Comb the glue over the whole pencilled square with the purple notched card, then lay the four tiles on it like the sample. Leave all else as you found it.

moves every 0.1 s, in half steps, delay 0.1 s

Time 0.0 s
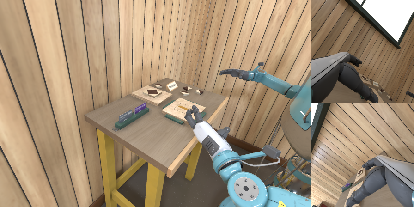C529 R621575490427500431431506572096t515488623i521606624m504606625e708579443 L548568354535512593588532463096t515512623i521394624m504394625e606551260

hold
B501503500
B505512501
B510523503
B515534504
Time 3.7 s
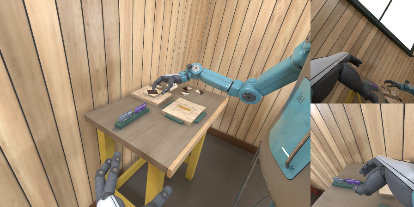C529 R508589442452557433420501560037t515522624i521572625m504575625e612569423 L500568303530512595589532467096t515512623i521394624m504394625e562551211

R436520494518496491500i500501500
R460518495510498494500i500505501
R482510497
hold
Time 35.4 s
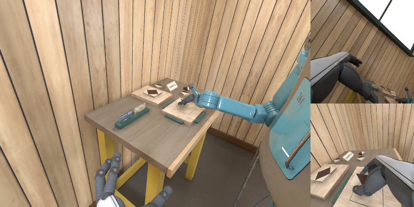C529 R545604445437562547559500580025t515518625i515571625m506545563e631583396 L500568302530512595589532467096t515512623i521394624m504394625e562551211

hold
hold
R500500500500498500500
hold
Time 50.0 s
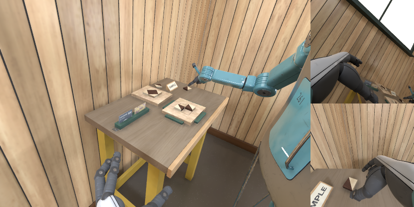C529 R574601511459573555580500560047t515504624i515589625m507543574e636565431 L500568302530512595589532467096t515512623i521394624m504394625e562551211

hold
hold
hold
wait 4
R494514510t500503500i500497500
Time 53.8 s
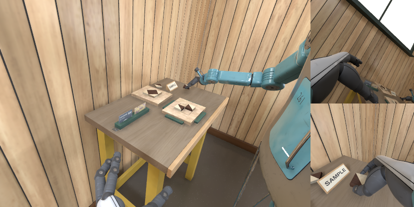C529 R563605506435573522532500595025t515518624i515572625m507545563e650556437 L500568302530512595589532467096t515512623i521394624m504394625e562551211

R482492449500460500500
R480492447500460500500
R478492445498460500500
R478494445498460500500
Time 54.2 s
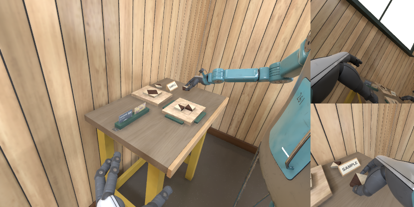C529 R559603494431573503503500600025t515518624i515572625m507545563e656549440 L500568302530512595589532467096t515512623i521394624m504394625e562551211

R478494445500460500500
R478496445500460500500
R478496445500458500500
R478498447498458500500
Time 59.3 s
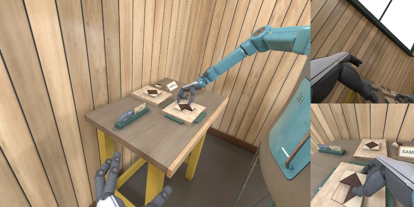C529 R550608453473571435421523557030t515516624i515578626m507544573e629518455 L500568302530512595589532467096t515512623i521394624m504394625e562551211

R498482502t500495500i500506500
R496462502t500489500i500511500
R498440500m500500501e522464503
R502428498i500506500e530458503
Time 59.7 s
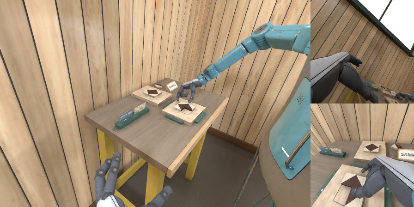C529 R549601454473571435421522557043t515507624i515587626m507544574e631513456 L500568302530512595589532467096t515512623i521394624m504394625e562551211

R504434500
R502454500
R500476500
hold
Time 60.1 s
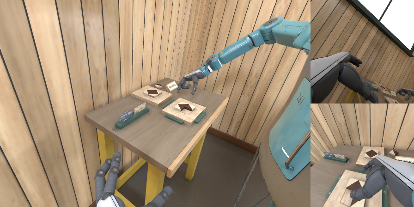C529 R550590454473571435421523558046t515505624i515589626m507544574e637508456 L500568302530512595589532467096t515512623i521394624m504394625e562551211

hold
hold
B500499500
B500493501
R500500500 B500483502
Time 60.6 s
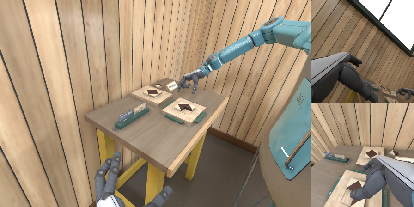C529 R550590454473571435421523557046t515505624i515589626m507544574e638508457 L500568303530512595589532468096t515512623i521394624m504394625e562551212

B500471503
B500459503
B500450504
B501444505
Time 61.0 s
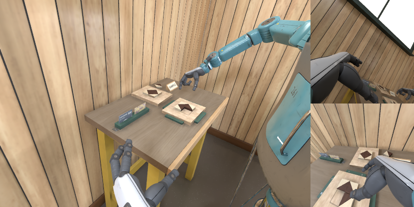C529 R555590469474571435421523557046t515505624i515589626m507544574e642508473 L506568318529512595589532468096t515512623i521394624m504394625e569551227

B501439506
B501437506
B500438506
B500441506
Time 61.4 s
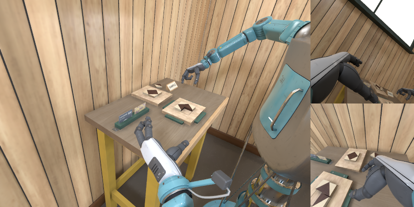C529 R562590494475571434420523555046t515505624i515589626m507544574e649508499 L516568342528512595590532470096t515512623i521394624m504394625e581551252

B501446506
B501454505
B500463503
B500474502
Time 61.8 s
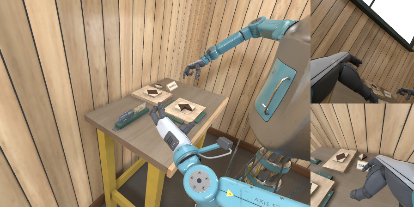C529 R567591513476571434419523554046t515505624i515589626m507544574e654508519 L523568360526512596590532471096t515512623i521394624m504394625e589551271

B500486501
hold
hold
hold
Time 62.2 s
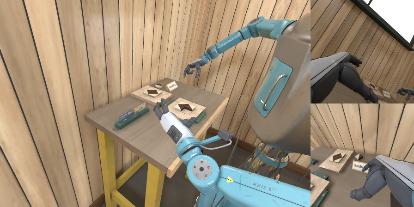C529 R567590516476571434419523554046t515505624i515589626m507544574e655508522 L524568363526512596591532472096t515512623i521394624m504394625e591551274

hold
hold
hold
hold
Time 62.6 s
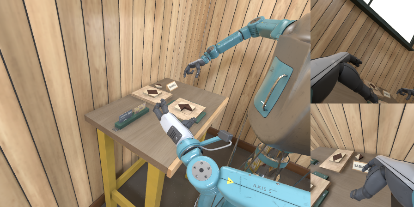C529 R567590516476571434419523554046t515505624i515589626m507544574e655508522 L524568363526512596591532472096t515512623i521394624m504394625e591551274

hold
R494498500502500502500
R484494501504498506500
R472488499508498508500
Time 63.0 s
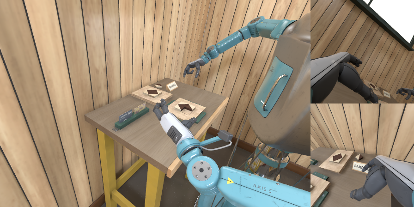C529 R566590516475572435418520554046t515505624i515589626m507544574e654508522 L524568363526512596591532472096t515512623i521394624m504394625e591551274

R458482497512498512500
R444474496517496517500
R436470492519496519500
R428464488521498521500
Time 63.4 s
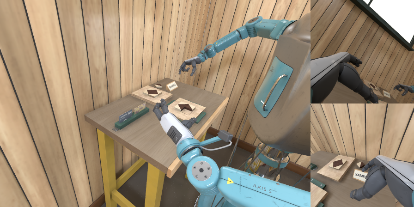C529 R555585515469575442415505553046t515505624i515589626m507544574e650509522 L524568363526512596591532472096t515512623i521394624m504394625e591551274

R419460485521498525500
R413456479523500527500
R411452477523502527500
R409446471523504529500
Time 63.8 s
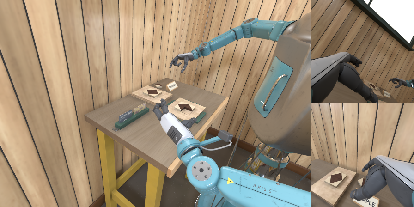C529 R539577512456577453416484552046t515505624i515589626m507544574e644510522 L524568363526512596591532472096t515512623i521394624m504394625e591551274

R411446469523508529500e460530491
R417446467521512527500e462538489
R425448470517514523500e462542487
R433450474515518520500e461548483
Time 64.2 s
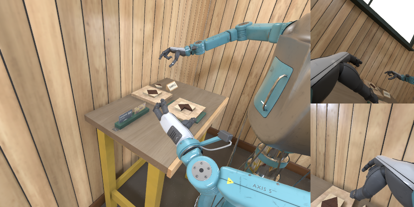C529 R518564506437572470426458553046t515505624i515589626m507544574e633518519 L524568363526512596591532472096t515512623i521394624m504394625e591551274

R443458480511522516500e465550481
R458466487506526512500e469552479
R470474497504528506500e473556477
R482486507500530500500e479560475
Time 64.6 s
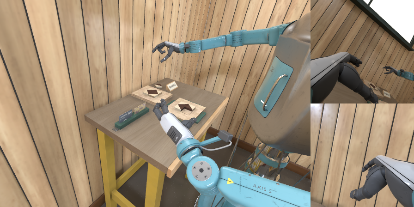C529 R508557504428568486440449562046t515505624i515589626m507544574e627528515 L524568363526512596591532472096t515512623i521394624m504394625e591551274

R494500514498532494500e483560473
R507512522494532486500e487560472
R519524525489530482500e493558472
R531536527487528478500e499556472
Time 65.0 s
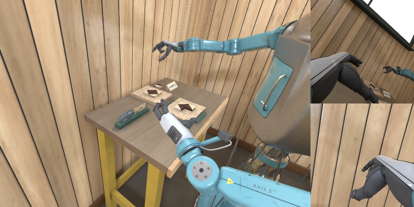C529 R509560508433574498451458576046t515505624i515589626m507544574e624541509 L524568363526512596591532472096t515512623i521394624m504394625e591551274

R539544527487526474500e503554470
R545552525485522472500e507550470
R549554522483518473500e509546472
R553554520483516475500e511542474
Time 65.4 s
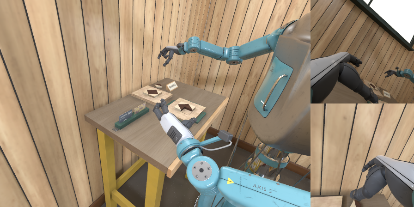C529 R518569513446584500458473586046t515505624i515589626m507544574e625549505 L524568363526512596591532472096t515512623i521394624m504394625e591551274

R553552516483514475500e511538478
R548548512485510476500e511532480
R542542507485508480500e509526482
R536534505487506484500e509520484
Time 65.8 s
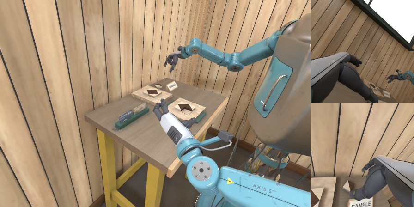C529 R530581516463592492463493593046t515505624i515589626m507544574e628559499 L524568363526512596591532472096t515512623i521394624m504394625e591551274

R530526503492504488500e508514488
R520516503494502492500e506508494
R510508502
R502502500500502498500
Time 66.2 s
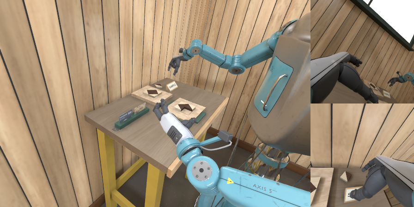C529 R535585516468594488464500593046t515505624i515589626m507544574e630561497 L524568363526512596591532472096t515512623i521394624m504394625e591551274

hold
hold
hold
R476516515
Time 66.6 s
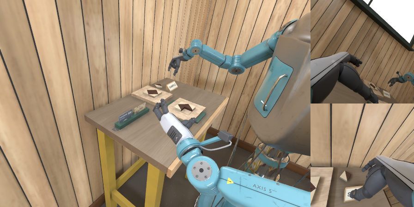C529 R535585516469594488465500594046t515505624i515589626m507544574e630561497 L524568363526512596591532472096t515512623i521394624m504394625e591551274

R453534528
R439546534
R439550534
R453544528
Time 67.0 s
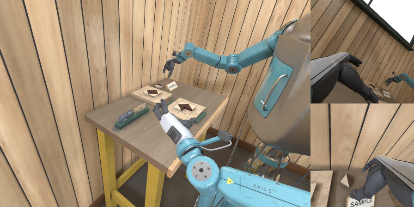C529 R524594523469594488465500594046t515505624i515589626m507544574e620558494 L524568363526512596591532472096t515512623i521394624m504394625e591551274

R469534517
R484518507
hold
hold
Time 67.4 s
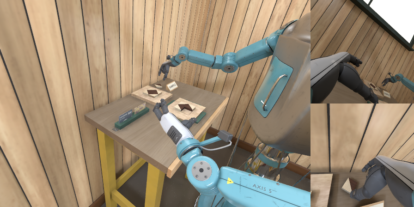C529 R520598525469594488465500594046t515505624i515589626m507544574e615557492 L524568363526512596591532472096t515512623i521394624m504394625e591551274

hold
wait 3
R496520500t500506500i500496500
R490538498
R488546494t500506500
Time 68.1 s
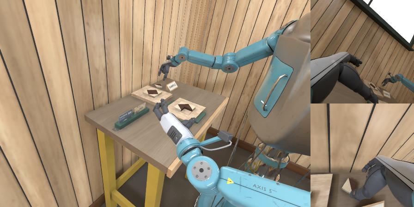C529 R519601525469594488465500594043t515507624i515587626m507544574e614557490 L524568363526512596591532472096t515512623i521394624m504394625e591551274

R488542494t500505500i500496500
R490540494t500504500
R490536494t500503500i500496500
R492530496t500503500i500496500
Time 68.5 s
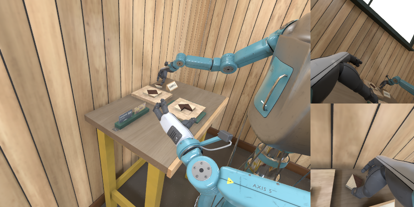C529 R517610524469594488465500594035t515513624i515582626m507544574e611558487 L524568363526512596591532472096t515512623i521394624m504394625e591551274

R492524496t500503500i500496500
R496514498t500503500i500495500
Rt500504500i500495500
Rt500504500i500494500
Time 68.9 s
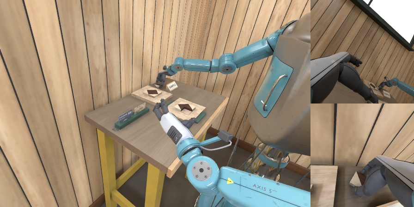C529 R515614523469594488465500594029t515516624i515577626m507544574e609557485 L524568363526512596591532472096t515512623i521394624m504394625e591551274

Rt500504500i500494500
Rt500499500i500498500
Rt501503500i501495499m500500499
Rt501508499i501492498m500500497
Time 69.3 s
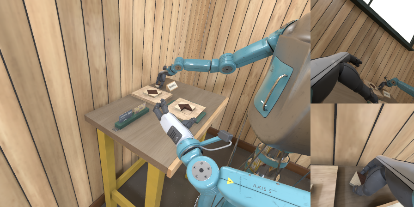C529 R515614523469594488465500594027t515517624i515574626m507544574e609557485 L524568363526512596591532472096t515512623i521394624m504394625e591551274

Rt501512498i501490498
Rm500500497
R500490500498498500500t501512498i501490498m500500497
R502470498498496500500t500511498m500500497
